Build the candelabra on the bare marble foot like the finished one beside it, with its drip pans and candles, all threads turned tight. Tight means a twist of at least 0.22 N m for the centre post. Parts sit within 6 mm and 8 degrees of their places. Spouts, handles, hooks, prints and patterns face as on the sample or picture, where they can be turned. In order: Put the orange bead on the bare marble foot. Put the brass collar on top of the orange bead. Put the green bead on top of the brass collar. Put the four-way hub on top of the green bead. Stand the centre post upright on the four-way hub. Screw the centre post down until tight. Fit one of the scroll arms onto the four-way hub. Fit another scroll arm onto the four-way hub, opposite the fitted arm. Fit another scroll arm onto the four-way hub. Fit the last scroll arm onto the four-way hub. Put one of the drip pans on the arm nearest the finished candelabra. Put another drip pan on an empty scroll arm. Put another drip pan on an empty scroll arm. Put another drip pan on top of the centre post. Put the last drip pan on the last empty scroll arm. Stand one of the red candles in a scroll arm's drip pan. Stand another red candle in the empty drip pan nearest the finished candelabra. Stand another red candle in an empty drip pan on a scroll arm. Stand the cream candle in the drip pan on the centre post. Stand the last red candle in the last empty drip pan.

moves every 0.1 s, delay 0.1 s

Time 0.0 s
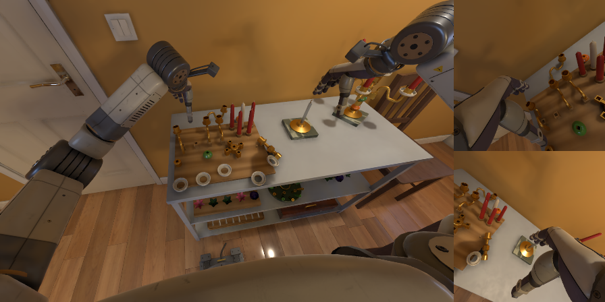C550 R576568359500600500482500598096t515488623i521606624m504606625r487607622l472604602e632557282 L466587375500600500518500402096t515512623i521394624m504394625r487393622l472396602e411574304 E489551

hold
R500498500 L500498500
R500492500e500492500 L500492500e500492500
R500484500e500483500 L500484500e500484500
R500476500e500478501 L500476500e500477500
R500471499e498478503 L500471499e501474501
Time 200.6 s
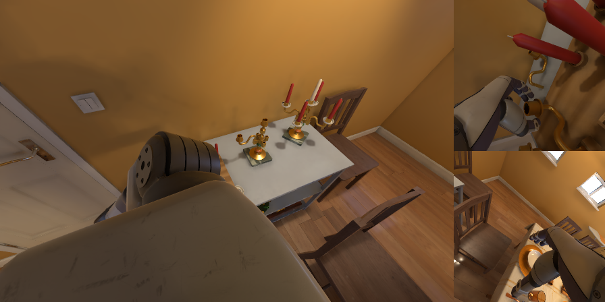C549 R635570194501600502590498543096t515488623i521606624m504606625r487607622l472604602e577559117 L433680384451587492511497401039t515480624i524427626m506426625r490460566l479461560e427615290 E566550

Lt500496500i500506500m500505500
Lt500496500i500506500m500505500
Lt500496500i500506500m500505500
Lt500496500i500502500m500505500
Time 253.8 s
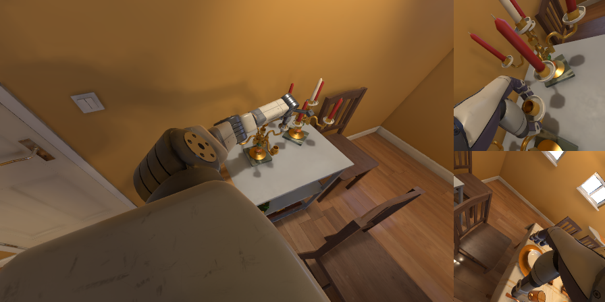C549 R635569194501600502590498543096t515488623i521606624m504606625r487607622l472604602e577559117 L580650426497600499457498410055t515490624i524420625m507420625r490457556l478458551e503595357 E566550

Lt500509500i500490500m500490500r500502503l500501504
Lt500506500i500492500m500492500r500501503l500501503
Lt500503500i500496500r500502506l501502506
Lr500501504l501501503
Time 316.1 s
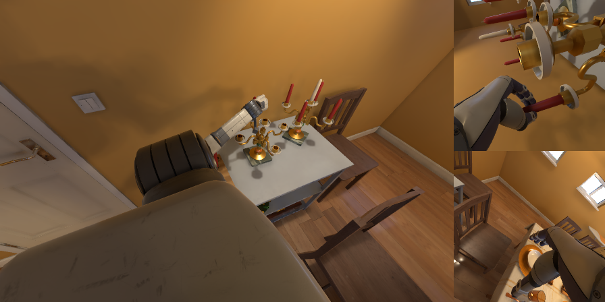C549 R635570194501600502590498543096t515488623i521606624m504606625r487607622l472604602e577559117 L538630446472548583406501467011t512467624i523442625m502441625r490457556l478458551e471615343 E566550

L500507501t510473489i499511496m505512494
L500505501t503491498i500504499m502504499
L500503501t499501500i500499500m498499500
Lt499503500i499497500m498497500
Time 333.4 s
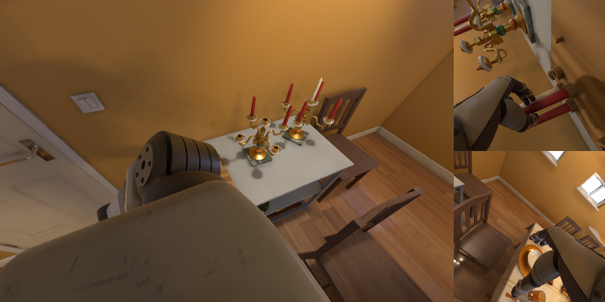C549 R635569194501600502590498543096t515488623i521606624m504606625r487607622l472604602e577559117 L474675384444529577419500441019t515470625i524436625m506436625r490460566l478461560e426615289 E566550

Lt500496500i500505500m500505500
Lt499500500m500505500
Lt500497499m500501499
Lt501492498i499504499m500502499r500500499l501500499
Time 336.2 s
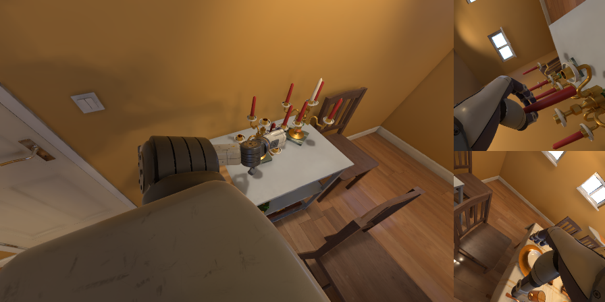C549 R635569194501600502590498543096t515488623i521606624m504606625r487607622l472604602e577559117 L553617382511528595401498512013t515468624i524440626m506440626r490458556l478459551e443605341 E566550

L518506500500506500500
L507506500
hold
hold
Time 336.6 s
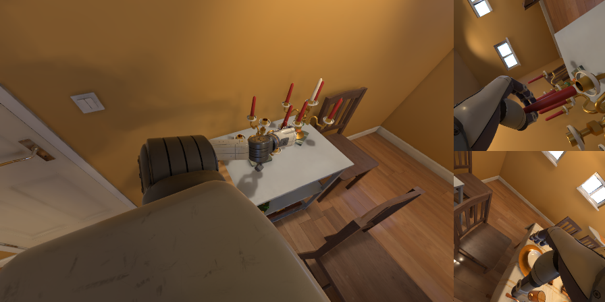C549 R635569194501600502590498543096t515488623i521606624m504606625r487607622l472604602e577559117 L560619381518528594402498519013t515468624i524440626m506440626r490458556l478459551e446605342 E566550

hold
L499504501500500499500
L499509502499500499500
L499511501499500499500
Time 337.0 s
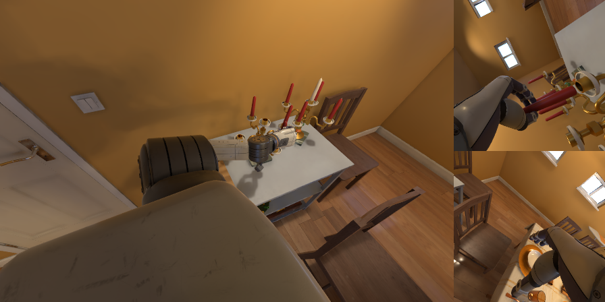C549 R635569194501600502590498543096t515488623i521606624m504606625r487607622l472604602e577559117 L560620382518528594402499519013t515468624i524440626m506440626r490458556l478459551e446606341 E566550

L500508500
L500505500
hold
hold
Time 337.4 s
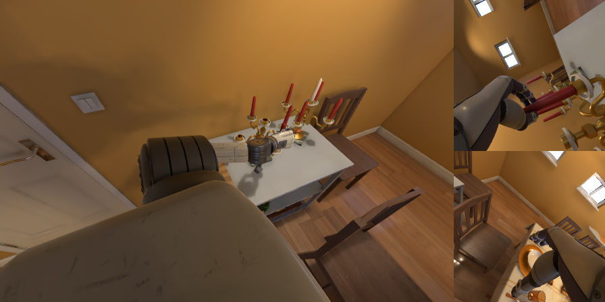C549 R635569194501600502590498543096t515488623i521606624m504606625r487607622l472604602e577559117 L560622382518528594402500519013t515468624i524440626m506440625r490458556l478459551e446607340 E566550

L500503500t501482494i498510497m499508496r500499501l501500501
L500505500t503471488i497515494m499514493
L500506500t504465484i497518493m499517491
L500506501r500500499
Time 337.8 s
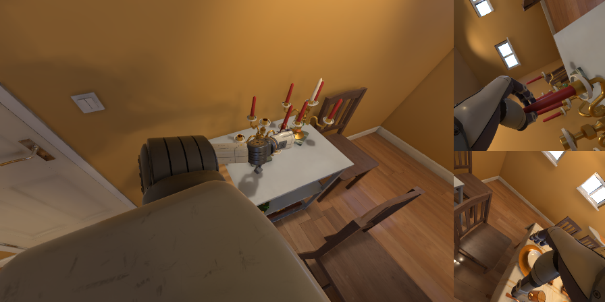C549 R635569194501600502590498543096t515488623i521606624m504606625r487607622l472604602e577559117 L560623382518528594402500519012t514467624i523440625m506440625r490457557l479459552e446608339 E566550

Ll500500499
hold
L499504501
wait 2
L500509501
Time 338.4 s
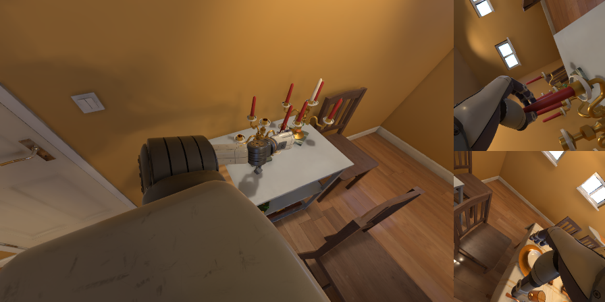C549 R635569194501600502590498543096t515488623i521606624m504606625r487607622l472604602e577559117 L560624382518528594402500519011t514467624i524440625m506440625r490458556l478459551e446608339 E566550

L500515501
L499520501
L499521501t507466485r499499500
L499517502
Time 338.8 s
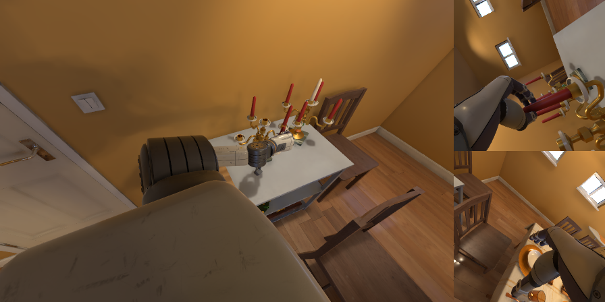C549 R635569194501600502590498543096t515488623i521606624m504606625r487607622l472604602e577559117 L560627382518527594402501519011t513467624i524441625m506440625r490458556l478459551e446611336 E566550

L499511502
hold
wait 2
L499504502t504482494i498509497m500509496
L499500502t501500500i500501500m500501500
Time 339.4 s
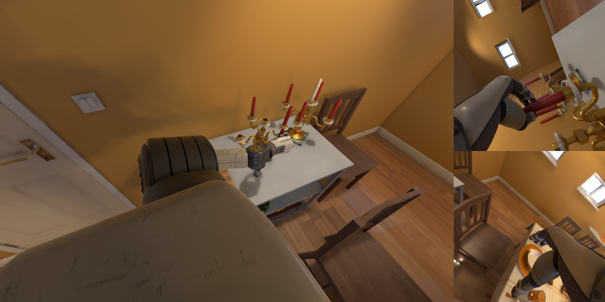C549 R635569194501600502590498543096t515488623i521606624m504606625r487607622l472604602e578559117 L560629382519527594402501519012t513467624i524441625m506440625r489457556l478459551e446611336 E566550

Lt500502500i500498500m500498500
Lt500504500i500496500m500496500
Lt500508500i500491500m500490500r500501502l500501501
Lt501507500i500491500r500500504l501503503
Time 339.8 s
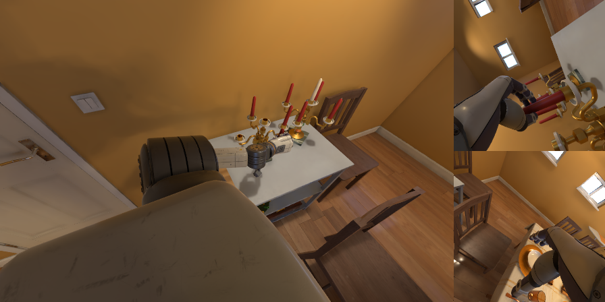C549 R635569194501600502590498543096t515488623i521606624m504606625r487607622l472604602e577559117 L560629382518528594402500519019t513471624i524437626m506437625r489457556l478459551e446610336 E566550

L500499500t501504500i500495500m500495500r500501504l501502505
Lr501503504
Lm501501500r501503504
L499493495t501498500i500501500m501502500r500501504l500500504
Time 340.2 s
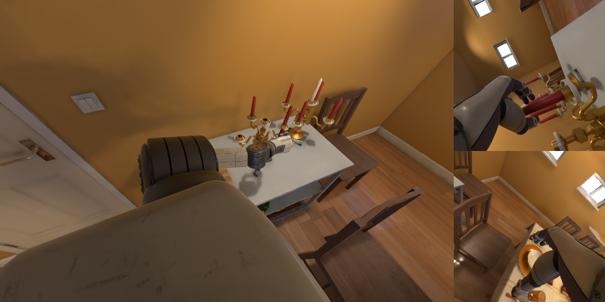C549 R635569194501600502590498543096t515488623i521606624m504606625r487607622l472604602e577559117 L560629382518528594402500519031t514476624i524430626m506430625r490460561l479461556e446610336 E566550

L497480486r500499503l500499503e496492506
L489477480500499500500i500501500r500500502l500500502e490491503
L479487482500497500500r500500502l501500501e483495493
L468506490500494500500e476501478
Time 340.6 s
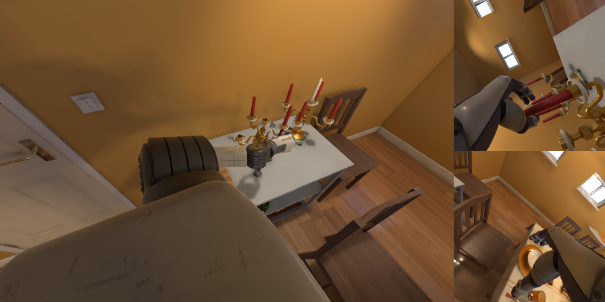C549 R635569194501600502590498543096t515488623i521606624m504606625r487607622l472604602e577559117 L556622376517528594402500517028t515475624i524431626m507432625r490460565l479461559e442608336 E566550

L462524500500492500500e473505468
L458535507500491500500e473506462
L456538510500491500500
L454534511500490500500
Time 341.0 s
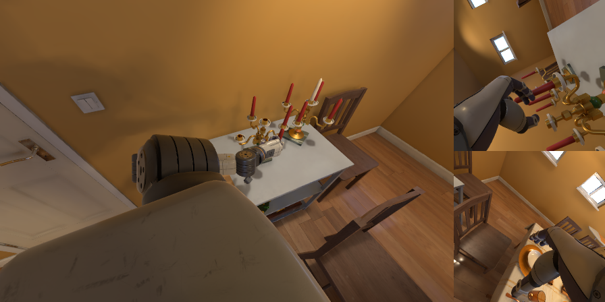C549 R635569194501600502590498543096t515488623i521606624m504606625r487607622l472604602e577559117 L542632377508529596400500508028t515475624i524432626m507432625r490460566l479461559e432609323 E566550

L452531511500490500500
L451528511500490500500
L449526511500490500500e484498464
L449524512500489500500e487498467
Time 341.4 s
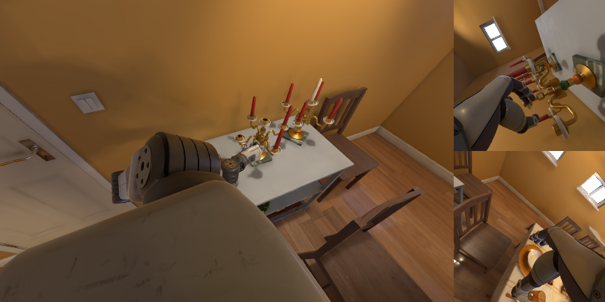C549 R635569194501600502590498543096t515488623i521606624m504606625r487607622l472604602e577559117 L522644382495529596400500495028t515475624i524432626m507432625r490460566l479461559e424610307 E566550

L449524512500489500500e490498468
L449525512500489500500
L449525512500489500500
L449524512500489500500
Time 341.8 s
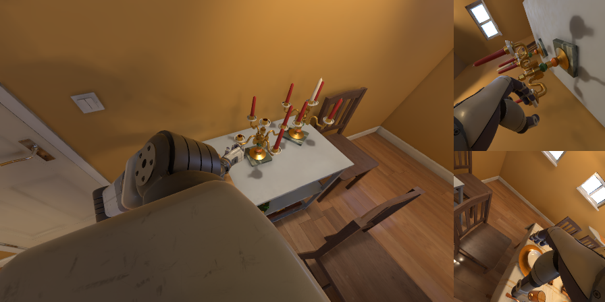C549 R635569194501600502590498543096t515488623i521606624m504606625r487607622l472604602e577559117 L502653386481529594402500480028t515475624i524432626m507432625r490460566l479461559e421609295 E566550

L449523512500489500500e499500481
L453522511500490500500e499500487
L460519509500492501500e500500492
L472514506500494501500e500501494
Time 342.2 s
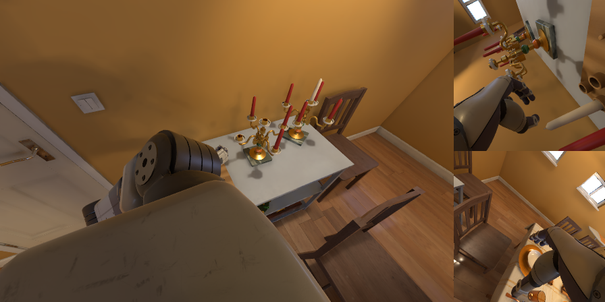C549 R635570194501600502590498543096t515488623i521606624m504606625r487607622l472604602e577559117 L482662391468529590406500467028t515475624i524432626m507432625r490460566l479461559e421610289 E566550

L487506503e500500497
L497501501500499500500
hold
hold
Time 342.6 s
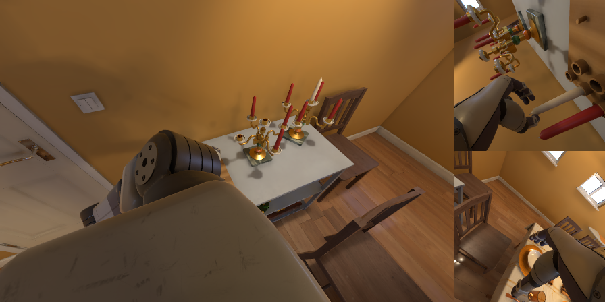C549 R635569194501600502590498543096t515488623i521606624m504606625r487607622l472604602e577559117 L476665392465529589407500463028t515475624i524432626m507432625r490460566l479461559e421610288 E566550

L499509506
L497517511
L495522514
L495520513
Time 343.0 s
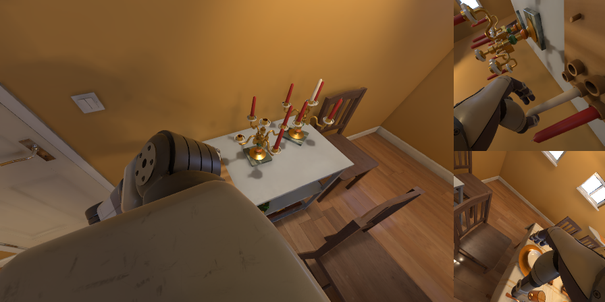C549 R635569194501600502590498543096t515488623i521606624m504606625r487607622l472604602e577559117 L476670395465529589407500463028t515475624i524432626m507432625r490460566l479461559e423612291 E566550

L496516511
L497512508
L498507505
hold
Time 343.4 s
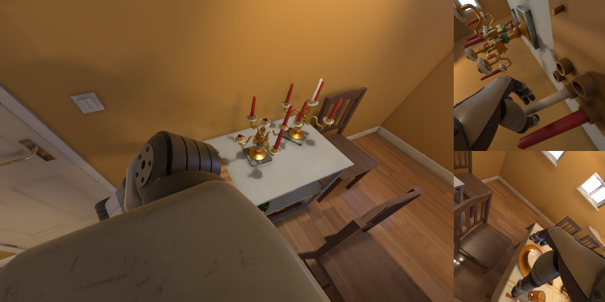C549 R635569194501600502590498543096t515488623i521606624m504606625r487607622l472604602e577559117 L474675399465529589407500463028t515475624i524432626m507432625r490460566l479461559e425613295 E566550

L500500500
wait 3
Lt500495500i500506500m500505500
hold
Lt500495500i500506500m500505500
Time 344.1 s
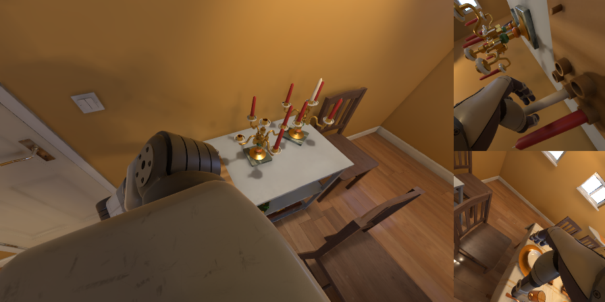C549 R635569194501600502590498543096t515488623i521606624m504606625r487607622l472604602e577559117 L474675399465529589407500463019t515470624i524437626m507436625r490460566l479461559e425613295 E566550

Lt500496500i500506500m500505500
Lt500496500i500506500m500505500
Lt500501500i500501499m500505500
Lt500496499i499503499m500501499
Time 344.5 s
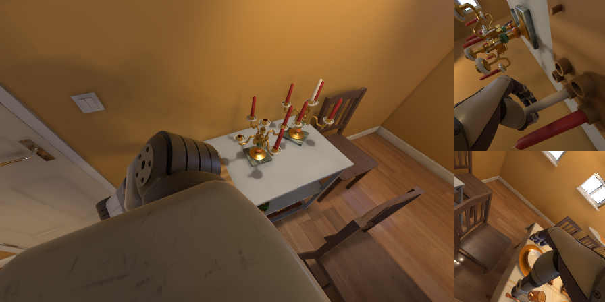C549 R635569194501600502590498543096t515488623i521606624m504606625r487607622l472604602e577559117 L474675399465529589407500463015t515470625i524440626m507440626r490460566l479461559e425613295 E566550

Lt501491497i499505498m499502498r500500498l500500499
L500499500t501488497r500500497l500500497
L500491500m500503498
L500481500i499506499m500504499r500500497l501500497
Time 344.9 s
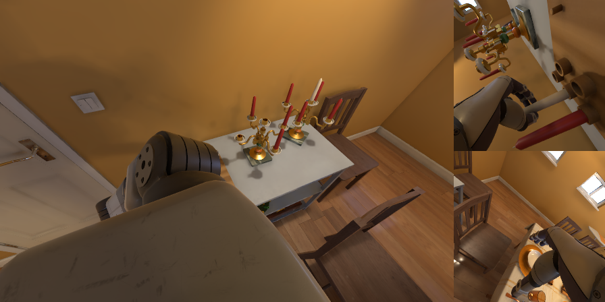C549 R635569194501600502590498543096t515488623i521606624m504606625r487607622l472604602e577559117 L474674399465529589407500463014t515469624i524440626m506440625r490460564l479461557e424613294 E566550

L502471500t500491498r500500497
L505465501r500500497l501499498
L515458503500501500500i499506498r500500497l500500498e486486509
L524454506e485482523
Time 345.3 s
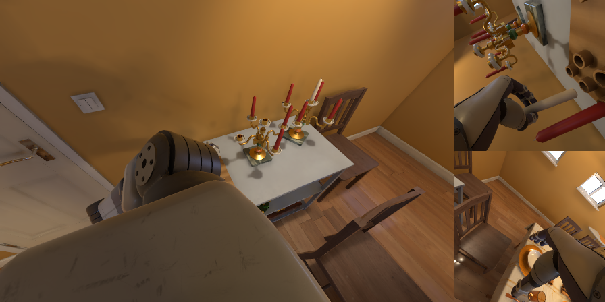C549 R635569194501600502590498543096t515488623i521606624m504606625r487607622l472604602e577559117 L476661399465529589407500463014t514469625i524441626m506440625r490460560l479460554e421609293 E566550

L531451507500502500500t502490497i499505498r500499497l500500498e486479533
L531452507e490479535
L531452506499502500500e494480537
L531451506r499499498l500499499e497481538
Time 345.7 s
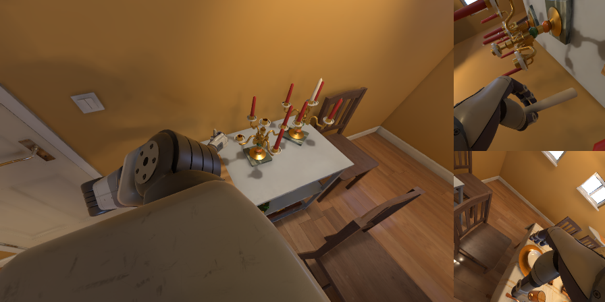C549 R635570194501600502590498543096t515488623i521606624m504606625r487607622l472604602e577559117 L488642402467530590406500466014t515469624i524440626m506440625r491459558l479460552e416601306 E566550

L531451506500501500500e501483539
L532451506501501500500e504483540
L532452507500501500500r500498499l500499499
L534452507500502499500
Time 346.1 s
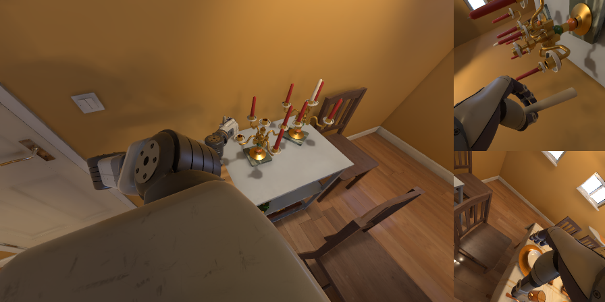C549 R635570194501600502590498543096t515488623i521606624m504606625r487607622l472604602e577559117 L501623404469530590406500467014t515469624i524440626m506440625r490458556l478459551e418594323 E566550

L537456508
L540460508500502500500e525488546
L545465509500502500500e532486549
L549472510500502500500e537484549
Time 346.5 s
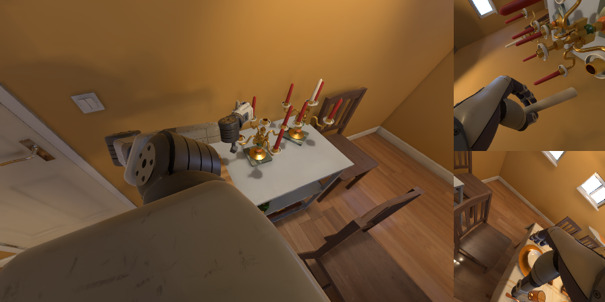C549 R635569194501600502590498543096t515488623i521606624m504606625r487607622l472604602e577559117 L517607407471530591405500470014t515469624i524440626m506440625r490457556l478458551e427589340 E566550

L553477511500502500500
L553482511500503500500
L550485510e543476539
L545486510500502499500e541483529
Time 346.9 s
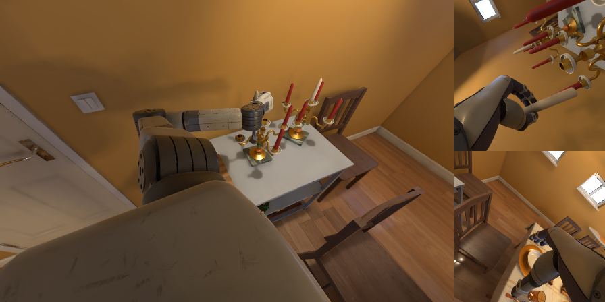C549 R635569194501600502590498543096t515488623i521606624m504606625r487607622l472604602e577559117 L537599411474530592404500473014t515469624i524440626m506440625r490457556l478458551e444582357 E566550

L536494508500502500500e534503514
L527507505
L517513502
L507508501
